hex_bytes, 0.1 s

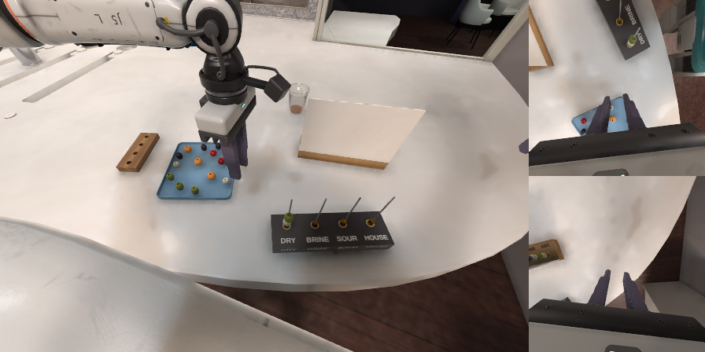R 552 266 287, 0 100 0, 83 0 -55, 30. L -56 319 288, 0 100 -1, -31 -1 -95, 30. Base. Head 20 51. Camera 443, 0 77 63, 100 0 0

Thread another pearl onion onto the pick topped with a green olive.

800800800800800800C4172D78D8997FA7FE748C4A800800800800800
